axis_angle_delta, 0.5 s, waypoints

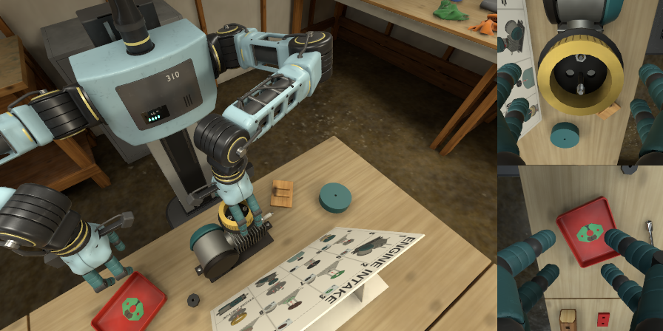R 411 -266 216, 0 0 -100, 100 0 0, 41, tips 18 -29 131, 19 29 131, -19 28 131, -19 -29 131. L 447 8 219, 0 0 -100, -100 0 0, 102, tips 19 59 131, 19 -59 131, -19 -59 131, -19 59 131. Base. Camera 706 -87 723, -54 28 -79, 54 84 -7

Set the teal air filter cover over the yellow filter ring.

right position: 0.0 0.1 0.0; rotation: -0.99 -0.13 0.02 0.1; gripper: 4.2; thumb: 0.0 0.0 0.0; index: 0.0 0.0 0.0; middle: 0.0 0.0 0.0; ring: 0.0 0.0 0.0
left position: 1.6 10.8 -0.7; rotation: 0.34 0.84 0.41 0.1; gripper: 10.2; thumb: 0.0 0.0 0.0; index: 0.0 0.0 0.0; middle: 0.0 0.0 0.0; ring: 0.0 0.0 0.0
base: 0.0 0.0 0.0
